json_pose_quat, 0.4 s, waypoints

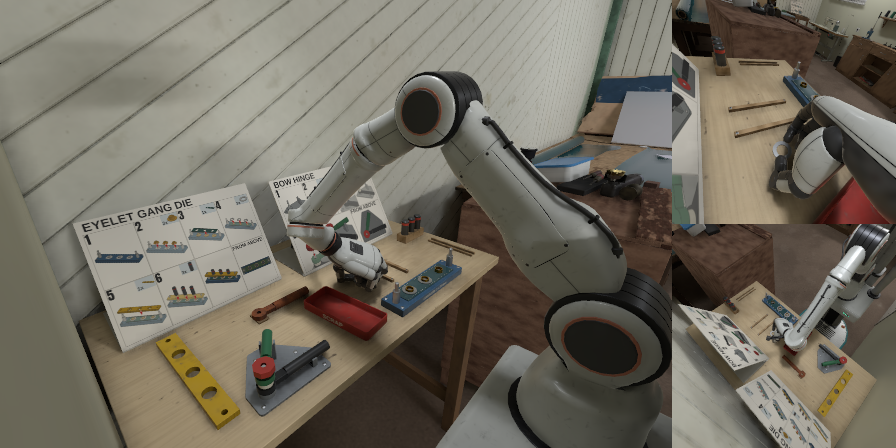R 612 -158 -2, 24 -26 -94, -71 -70 1, 15, tips 25 40 154, 25 91 157, 9 61 99, -14 57 88, -30 57 80. Base. Camera 52 484 546, 66 -64 -39, -71 -71 -2
{"arm": {"position": [0.612, -0.158, -0.002], "rotation": [0.074, 0.909, -0.377, 0.160], "gripper": 0.015, "thumb": [0.025, 0.040, 0.154], "index": [0.025, 0.091, 0.157], "middle": [0.009, 0.061, 0.099], "ring": [-0.014, 0.057, 0.088], "little": [-0.030, 0.057, 0.080]}, "base": [0.000, 0.000, 0.000]}

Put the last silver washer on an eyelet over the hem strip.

{"arm": {"position": [0.610, -0.160, 0.011], "rotation": [0.075, 0.910, -0.375, 0.160], "gripper": 0.000, "thumb": [0.025, 0.043, 0.153], "index": [0.026, 0.087, 0.155], "middle": [0.009, 0.062, 0.093], "ring": [-0.015, 0.058, 0.083], "little": [-0.030, 0.057, 0.075]}}
